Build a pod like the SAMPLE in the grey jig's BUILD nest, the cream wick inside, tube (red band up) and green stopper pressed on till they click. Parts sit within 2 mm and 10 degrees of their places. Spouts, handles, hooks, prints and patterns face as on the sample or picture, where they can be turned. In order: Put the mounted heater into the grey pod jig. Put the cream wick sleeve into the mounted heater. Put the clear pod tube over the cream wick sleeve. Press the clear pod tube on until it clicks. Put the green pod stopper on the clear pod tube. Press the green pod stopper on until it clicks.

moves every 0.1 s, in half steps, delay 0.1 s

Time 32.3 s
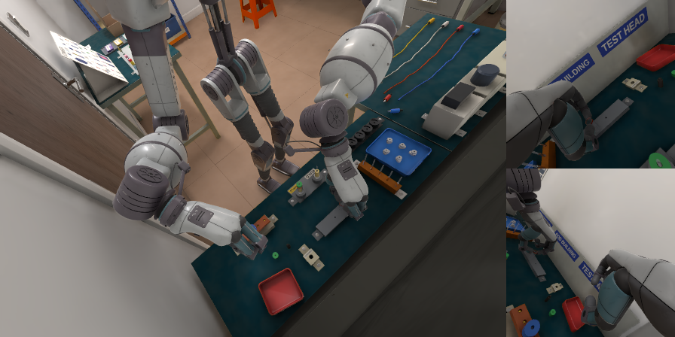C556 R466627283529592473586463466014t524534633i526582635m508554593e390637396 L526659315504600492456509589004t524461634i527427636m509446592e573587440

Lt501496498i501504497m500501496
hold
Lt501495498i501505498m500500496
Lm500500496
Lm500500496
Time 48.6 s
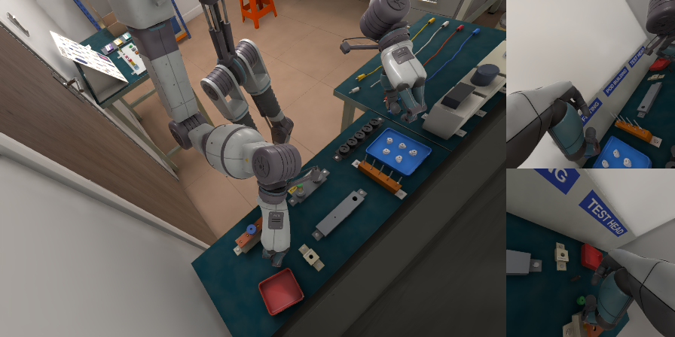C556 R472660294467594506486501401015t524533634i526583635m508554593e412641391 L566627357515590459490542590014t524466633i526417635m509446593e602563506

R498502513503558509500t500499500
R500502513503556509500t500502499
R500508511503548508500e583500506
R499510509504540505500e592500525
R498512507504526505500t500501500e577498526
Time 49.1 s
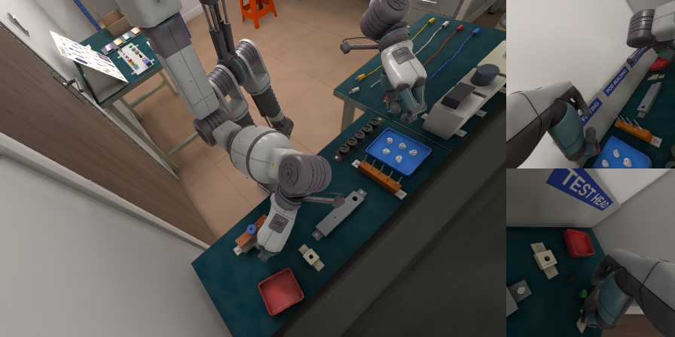C556 R472661298469592523442501419015t524533633i526583635m508554593e435642393 L566627357515590459490542590014t524466633i526417635m509446593e602563506

R500512506503516503500e547498517
R501508504e520498508
R501504502501502502500
hold
hold
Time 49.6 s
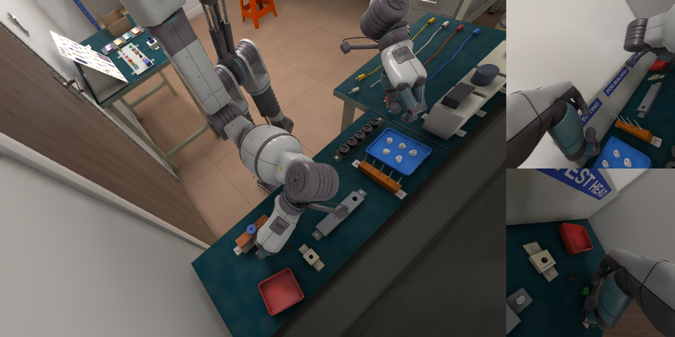C556 R472663299470591527436501423014t524534633i526583635m508554593e441641396 L566627357515590459490542590014t524466633i526417635m509446593e602563506

hold
R500500500
hold
hold
R497510499
R497518499
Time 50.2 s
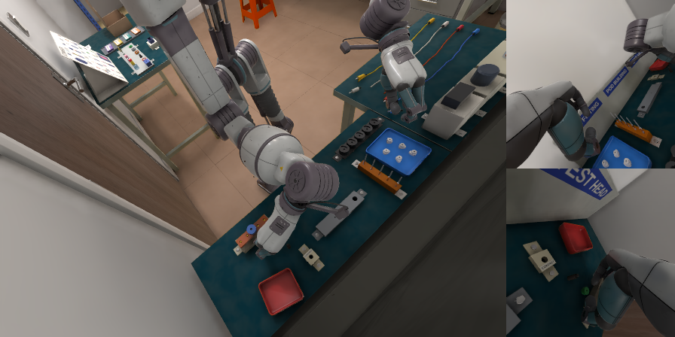C556 R472663299469591527436501423014t524534633i526583635m508554593e441641396 L566627357515590459490542590014t524466633i526417635m509446593e602563506

R497522499
R499518498
R500512500
hold
hold
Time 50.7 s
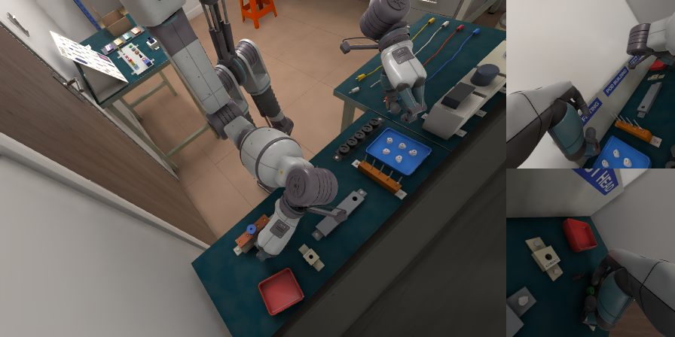C556 R471667299469591527436501423014t524534633i526582635m508554593e441641397 L566627357515590459490542590014t524466633i526417635m509446593e602563506

hold
Rt500503500i500497501
Rt500505500i500496501
Ri500496501
Ri501495500
Ri501495500
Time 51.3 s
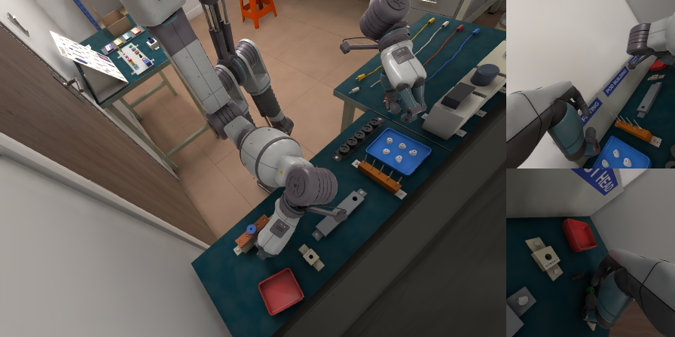C556 R471667299469591527436501423008t524538633i526578635m508554593e440641397 L566627358515590459490542590014t524466633i526417635m509446593e602563506

Rt500501500i501495500
Rt500502500i500495500
Rt500503500i500495500
Rt500499499i499500500
Rt500501498i500499499m500500498
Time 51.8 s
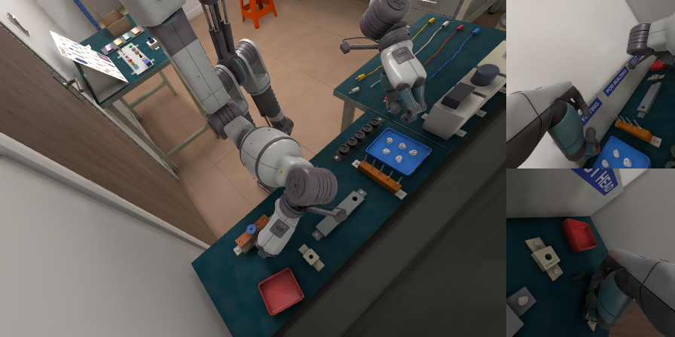C556 R471667299469591527436501423004t524540634i527573635m508554593e440641397 L566627358515590459490542590014t524466633i526417635m509446593e602563506

Rt500502499m500499496
Rt500503499i500497499
Rm500500496
Rm500500496
Rm500500496
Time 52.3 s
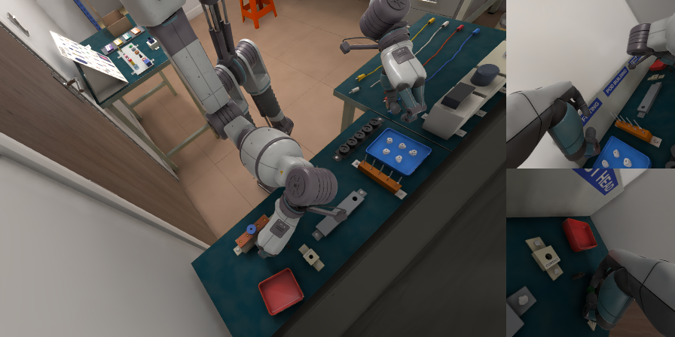C556 R471667299469591527436501423003t524540633i527573635m509554588e440641397 L566627358515590459490542590014t524466633i526417635m509446593e602563506

R500494500m500500497
R500482500m500501497
R500460500t500502500i500498500m500501499
R499436498e535496502
R503416503500496500500m500500501e558492513
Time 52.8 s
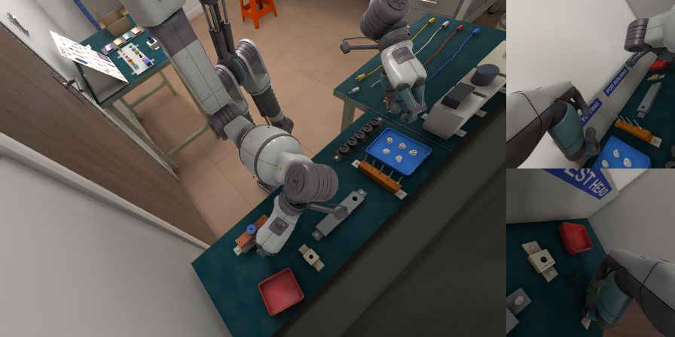C556 R471661299470591526436501423003t524540633i527573635m509555584e441641396 L566627357515590459490542590014t524466633i526417635m509446593e602563506

R516406515500488500500e560492519
R530412530499474503500e529496522
R545432548499458503500e487504522
R554456561501448502500e448510516 L498498501
R556480567503444501500t501503499i501497498e433512515
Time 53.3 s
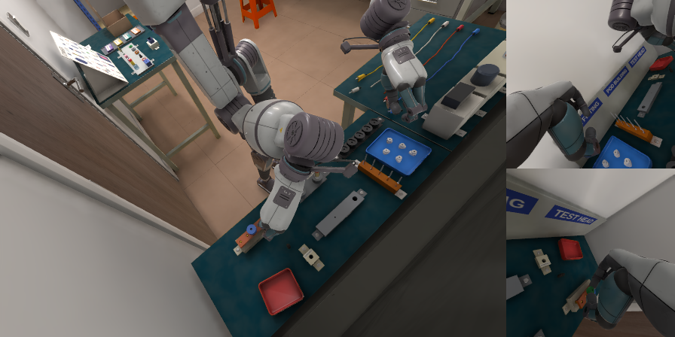C556 R479640306465592518456500410003t524540633i527573636m509555585e449640401 L566627357515590459490542590014t524466633i526417635m509446593e602562506

R558496566503444501500i501496498e441512525
R560500566502444499500m500500499e451508535
R560502568502444499500e453506534
R560500568501442497500e453504528
R558504566502444499500e451504524
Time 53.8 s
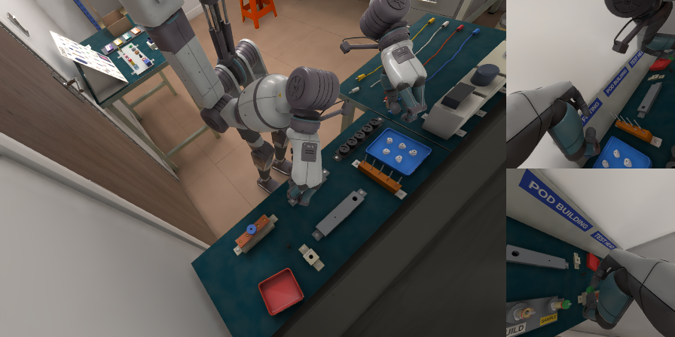C556 R495638325459591496512501401003t524540633i527572635m509555584e432643409 L566627358515590459490542590014t524466633i526417635m509446593e602562506

R555504565502444499500e453502517
R551508558501450497500e455500512
R542520551501458497500
R532524535501470497500
R517524519502482499500e466498489
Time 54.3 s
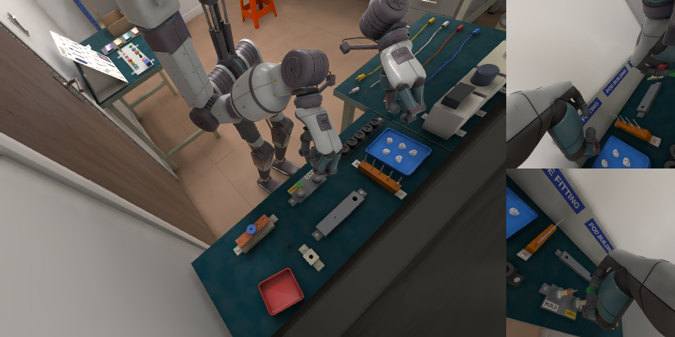C556 R507640337464591480549500413003t524540633i527572635m509555584e423643411 L566627358515590459490542590014t524466633i526417635m509446593e602563506

R507520508i500497499e474498480
R500512500
hold
hold
Rm500500501
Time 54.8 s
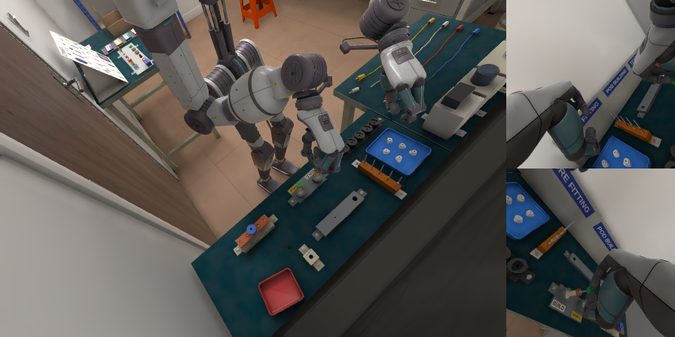C556 R508644339465591479553501415003t524540633i527572635m509555584e418643409 L566627357515590459490542590014t524466633i526417635m509446593e601562506

hold
hold
R500500500
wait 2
R499504498e492500488
R499510496e483500476
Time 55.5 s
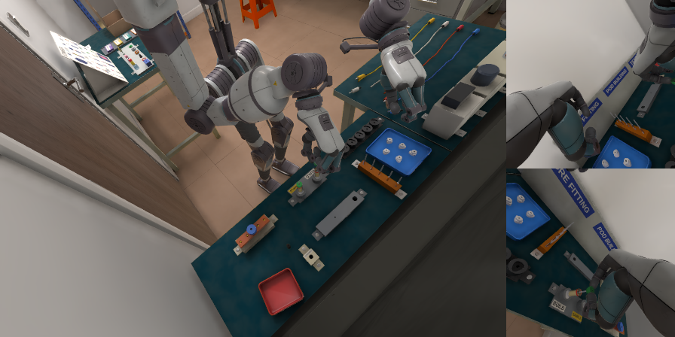C556 R508644339465591479553501415003t524540633i527572635m509555584e418643409 L566627358515590459490542590014t524466633i526417635m509446593e601562506

R499514496e480498473
R499516498e480498475
R500514500e482496473
R501516502e480496475
R502514499e482496474
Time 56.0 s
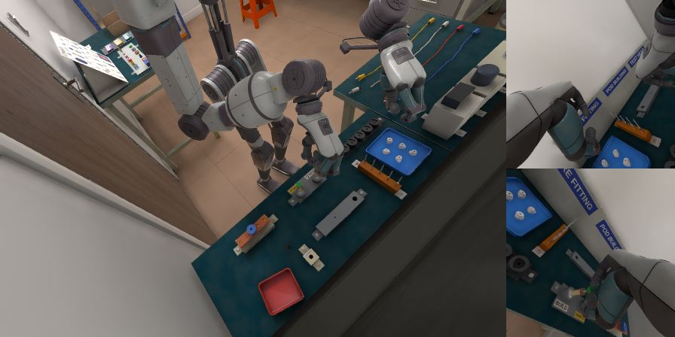C556 R508647338465591479553501415003t524540633i527572635m509555584e413642402 L566627358515590460490542590014t524466633i526417635m509446593e602563506

R500516500e483496476
R498516501e487498488
R500512500e493500498
Re496500501
hold
